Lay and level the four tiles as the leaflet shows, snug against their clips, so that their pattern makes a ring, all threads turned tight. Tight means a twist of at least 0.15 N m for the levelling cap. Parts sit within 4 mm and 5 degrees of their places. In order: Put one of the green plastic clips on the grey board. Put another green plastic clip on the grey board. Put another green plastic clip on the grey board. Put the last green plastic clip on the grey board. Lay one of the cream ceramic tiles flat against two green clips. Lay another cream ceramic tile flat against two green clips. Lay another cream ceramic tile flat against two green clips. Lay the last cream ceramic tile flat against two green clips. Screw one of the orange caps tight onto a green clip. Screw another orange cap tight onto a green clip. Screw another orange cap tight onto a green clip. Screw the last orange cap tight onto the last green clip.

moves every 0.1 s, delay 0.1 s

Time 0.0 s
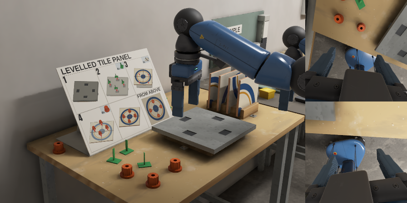C520 R616616554500600500548500588094e684579518 L524595490500600500548500588094e589560450

hold
B501500500
B504500501
B508500502
B512500502
B516501503
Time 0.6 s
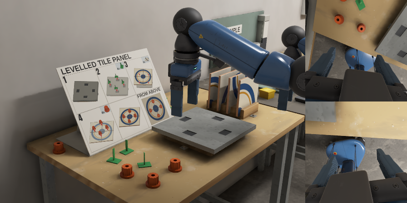C520 R614616554500600500547500588094e681579519 L522595490500600500547500588094e586560451

B520501504
B523501505
R499500500 B525500505
B527501506
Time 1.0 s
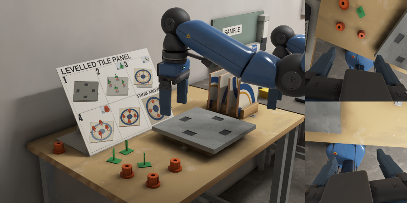C520 R604616558500600500546500589094e671579524 L513595492500600500546500589094e578560454

B530501506
B532501506
B534501507
B534501507
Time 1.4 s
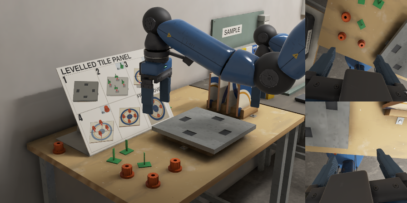C520 R590616562500600500545500589094e657579530 L500595495500600500545500590094e565560458

B535501507
B535501507
B535501508
B534501507
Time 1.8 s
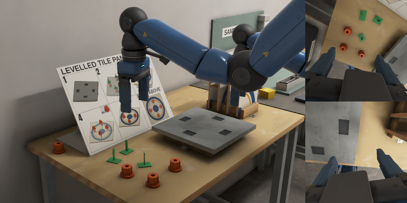C520 R573616567500600500543500590094e641579536 L485595498500600500543500591094e551560463

B533501507
B532501506
B530501506
B527501506
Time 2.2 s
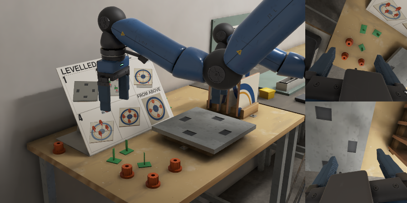C520 R558616572500600500541500591094e627579542 L471595501500600500541500591094e538560466

B524500505
B521500504
B518501504
B514501503
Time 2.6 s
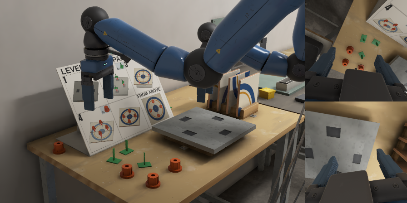C520 R547616575500600500539500592094e617579545 L461595502500600500539500592094e529560469

B511500502
B507500501
hold
hold
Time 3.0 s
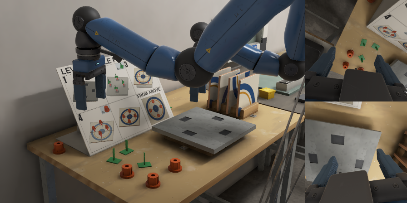C520 R542616576500600500539500592094e614579547 L457595503500600500539500592094e526560470

hold
hold
hold
hold
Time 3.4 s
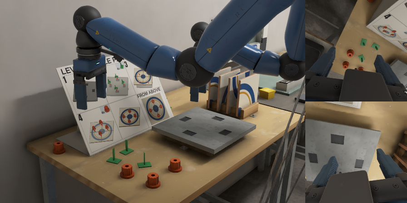C520 R543616576500600500539500592094e614579546 L458595503500600500539500592094e527560469

R495503509500495500494
R490506519500488500481
R483510532500480500500
R477513542500474500472
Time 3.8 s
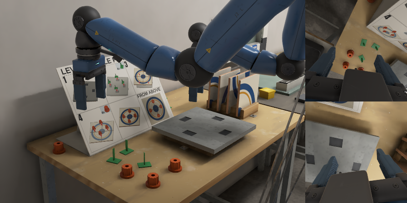C520 R540618581500600500527500596082e608578550 L458595503500600500539500592094e527560469

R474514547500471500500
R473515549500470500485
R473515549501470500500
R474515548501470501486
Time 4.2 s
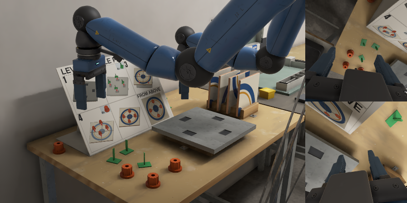C520 R528625602500600499483501598047e593574561 L458595503500600500539500592094e527560469

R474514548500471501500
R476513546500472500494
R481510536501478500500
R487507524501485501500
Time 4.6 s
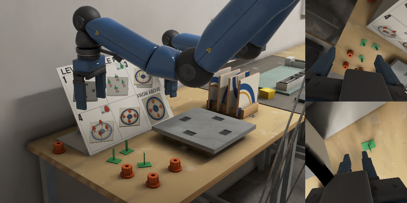C520 R518631623501600499443501582028e579563576 L458595503500600500539500592094e527560469

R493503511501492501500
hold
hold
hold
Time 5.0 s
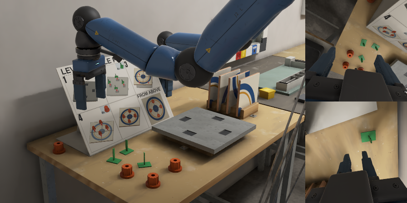C520 R515632627500600500435500576028e577561578 L458595503500600500539500592094e527560469

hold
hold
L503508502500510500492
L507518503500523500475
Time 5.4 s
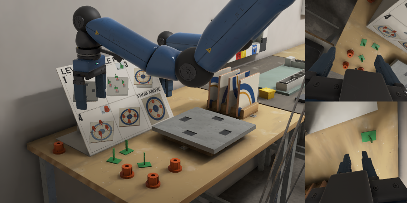C520 R515632627500600500435500576028e577561578 L458595503500600500541500591094e527560469

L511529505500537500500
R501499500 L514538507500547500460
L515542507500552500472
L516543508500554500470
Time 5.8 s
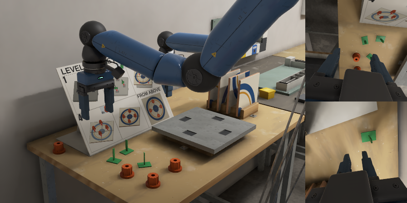C520 R515632627500600500435500576028e577561578 L463610505500600500585500552059e533564469

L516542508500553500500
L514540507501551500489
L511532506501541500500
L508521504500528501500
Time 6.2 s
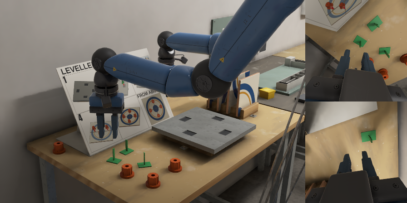C520 R515632627500600500435500576028e577561578 L469628509501600500597499476028e538567468

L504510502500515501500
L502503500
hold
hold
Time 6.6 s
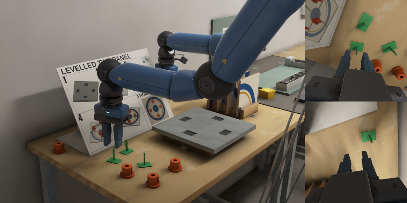C520 R515632627500600500435500576028e577561578 L471632509500600500591500458028e539567468

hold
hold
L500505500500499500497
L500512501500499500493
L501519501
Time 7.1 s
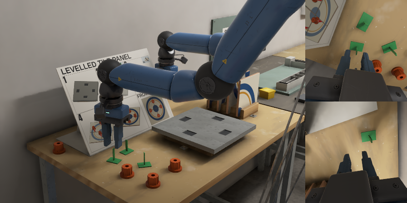C520 R515632627500600500435500576028e577561578 L471634510500600500591500459028e539567468

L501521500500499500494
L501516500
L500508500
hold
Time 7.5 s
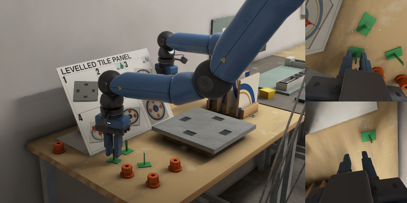C520 R515632627500600500435500576028e577561578 L471642510500600500592500460020e538567469

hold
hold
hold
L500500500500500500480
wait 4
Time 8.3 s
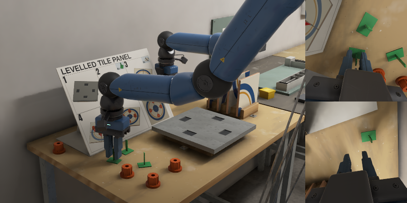C520 R515632627500600500435500576028e577561578 L471642510500600500592500460020e538566469

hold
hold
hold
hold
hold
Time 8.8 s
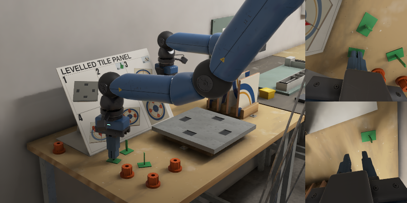C520 R515632627500600500435500576028e577561578 L471642510500600500592500460002e538566469

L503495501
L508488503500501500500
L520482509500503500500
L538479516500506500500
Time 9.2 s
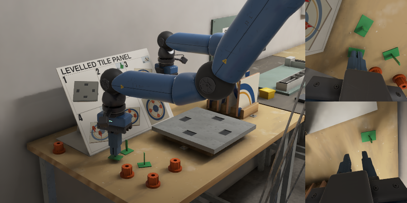C520 R515632627500600500435500576028e577561578 L475637512500600500591500458002e542569468

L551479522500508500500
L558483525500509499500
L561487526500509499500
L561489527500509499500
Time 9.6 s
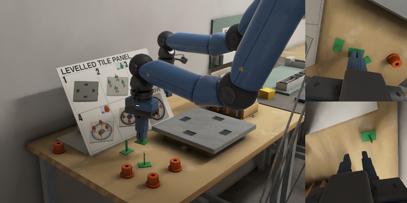C520 R515632627500600500435500576028e577561578 L499630522499600500584501446002e556574466

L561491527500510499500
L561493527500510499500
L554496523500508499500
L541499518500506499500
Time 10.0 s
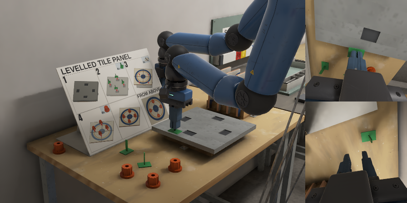C520 R515632627500600500435500576028e577561578 L525626534499600500576500435002e565576465

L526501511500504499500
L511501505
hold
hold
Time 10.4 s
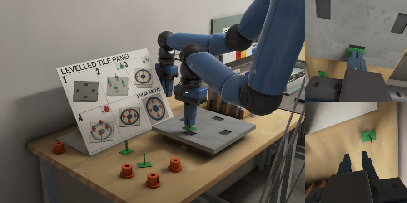C520 R515632627500600500435500576028e577561578 L532627537500600500574500432002e567576466

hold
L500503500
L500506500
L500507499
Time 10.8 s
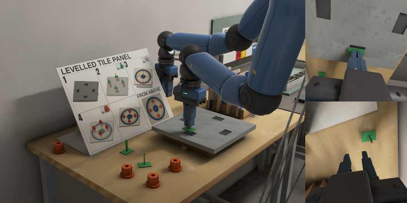C520 R515632627500600500435500576028e577561578 L532628537500600500574500432002e567576466

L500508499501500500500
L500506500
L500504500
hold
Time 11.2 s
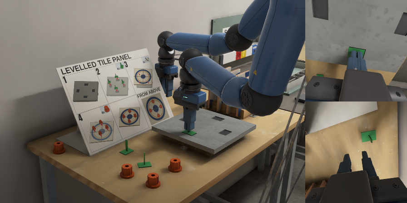C520 R515632627500600500435500576028e577561578 L532630536500600501574500433002e567576465

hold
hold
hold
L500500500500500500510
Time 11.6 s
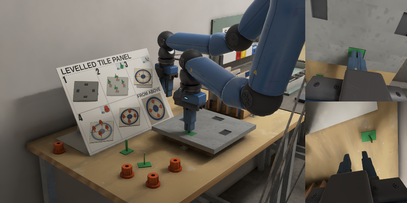C520 R515632627500600500435500576028e577561578 L532631536501600500574500432002e567576465

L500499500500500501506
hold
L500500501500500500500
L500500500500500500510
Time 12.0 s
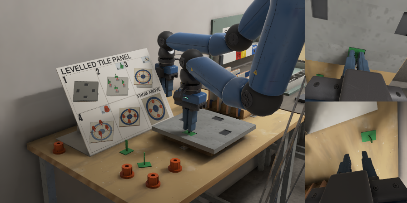C520 R515632627500600500435500576028e577561578 L532631537500600500574500432006e567576465

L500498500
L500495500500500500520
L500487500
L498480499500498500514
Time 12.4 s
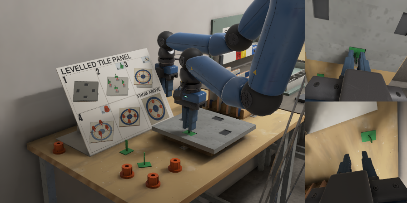C520 R515632627500600500435500576028e577561578 L532628537500600500574500432026e567576465

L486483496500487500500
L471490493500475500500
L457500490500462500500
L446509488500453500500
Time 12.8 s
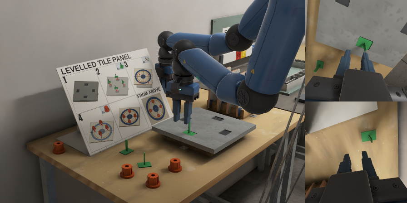C520 R515632627500600500435500576028e577561578 L520624534500600500593500463028e563575467

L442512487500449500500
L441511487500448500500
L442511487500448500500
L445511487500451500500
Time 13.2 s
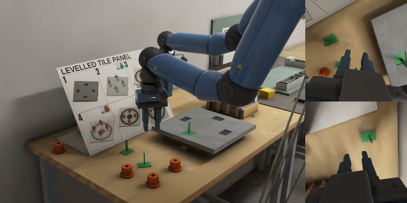C520 R515632627500600500435500576028e577561578 L494629528501600500591499541028e550571471

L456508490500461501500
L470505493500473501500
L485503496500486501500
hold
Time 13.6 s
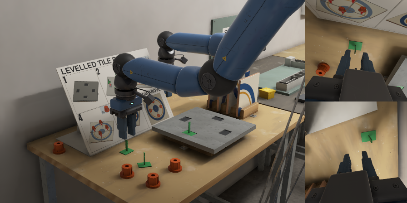C520 R515632627500600500435500576028e577561578 L480632525500600500566499576028e542567474

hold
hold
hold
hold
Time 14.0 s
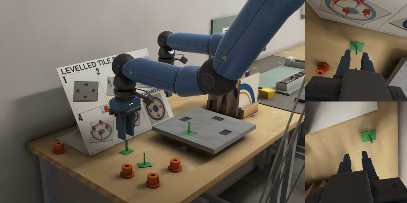C520 R515632627500600500435500576028e577561578 L480632525500600500565500576028e542567474

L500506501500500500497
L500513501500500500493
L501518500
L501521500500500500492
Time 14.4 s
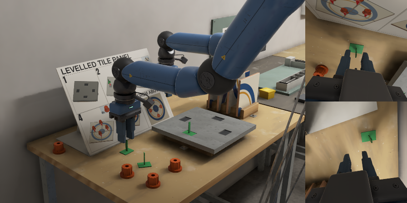C520 R515632627500600500435500576028e577561578 L480637525500600500565500576028e541566475

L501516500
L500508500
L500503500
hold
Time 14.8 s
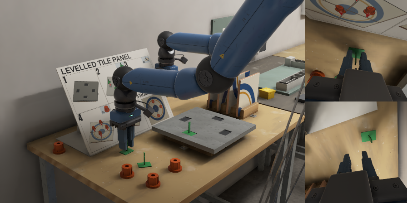C520 R515632627500600500435500576028e577561578 L480642525500600500565500576020e540566475

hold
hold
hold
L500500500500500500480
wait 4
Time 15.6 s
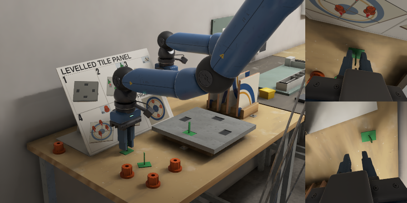C520 R515632627500600500435500576028e577561578 L480642525500600500565500576017e540566475

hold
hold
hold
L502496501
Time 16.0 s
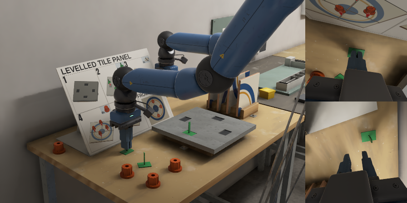C520 R515632627500600500435500576028e577561578 L480642525500600500565500576002e540566475

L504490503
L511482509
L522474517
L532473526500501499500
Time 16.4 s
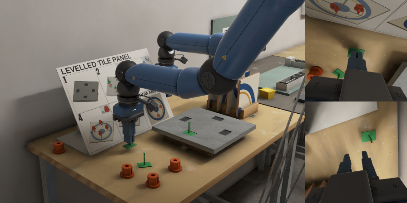C520 R515632627500600500435500576028e577561578 L485634529500600500565500576002e544567475

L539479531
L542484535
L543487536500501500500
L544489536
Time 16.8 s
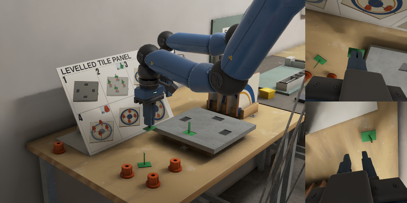C520 R515632627500600500435500576028e577561578 L503626544500600500567500575002e551568480

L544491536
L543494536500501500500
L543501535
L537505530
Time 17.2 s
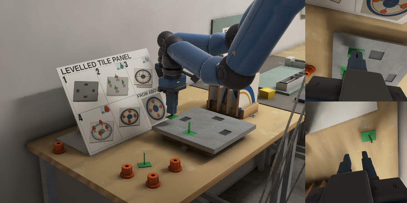C520 R515632627500600500435500576028e577561578 L523625560499600500567501574002e557566488

L527506521
L515505512
L505502504500501499500
hold
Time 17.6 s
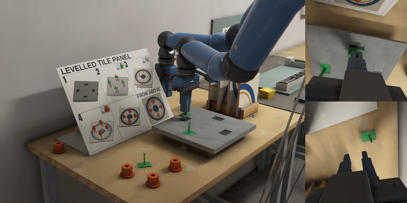C520 R515632627500600500435500576028e577561578 L531627567500600500568500573002e559564492

L500500499
hold
hold
hold
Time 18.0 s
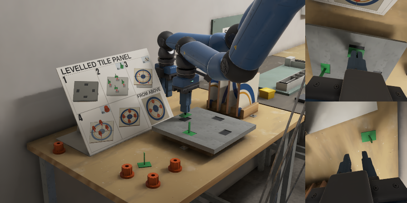C520 R515632627500600500435500576028e577561578 L531627566500600500568500573002e559564492

hold
L500499500
hold
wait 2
L500503500
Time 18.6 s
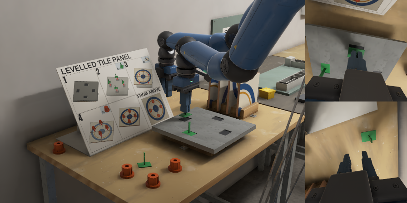C520 R515632627500600500435500576028e577561578 L531626566500600500568500573002e559564492

L500506500
L500507500
L500507500501499500500
L500506500
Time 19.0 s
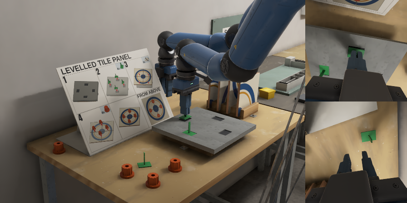C520 R515632627500600500435500576028e577561578 L530630567500600500568500574002e559564492

L500504500
hold
hold
hold
R509498492500498500500 L500500499500500500510
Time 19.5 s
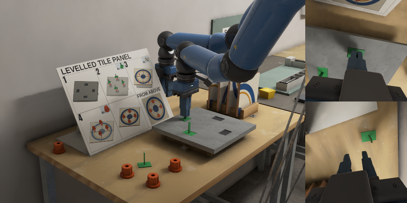C520 R515632627500600500435500576028e577561578 L530631567500600500567499574002e559564492

R520496482500496500500 L500500499500500500519
R533495470500495500500 L501497500
R543493462500493500500 L501493500500500501525
R548492458500492500500 L501484498
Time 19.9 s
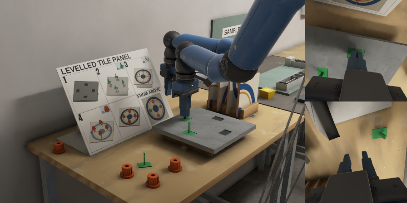C520 R526631618500600500430500572028e592572566 L530630567500600500567500574016e559564492

R549491458500492500500 L501477494500499500505
R548492457499491499500 L499478479501496500500
R546493457499491499500 L498484461502492501500
R540493455500491499500 L498490446503489502500
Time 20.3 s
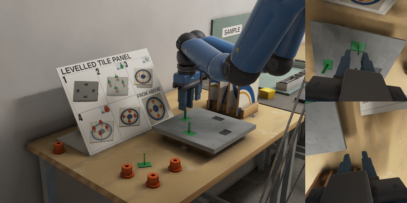C520 R547627599500600500422500562028e613579549 L530621560499600502564499577028e561569483

R532494451500490499500 L498493438504488502500
R516496445499488500500 L497495435504487502500
R501498440499486500500 L497495434503486502500
R492500439500484500500 L497495435503487502500
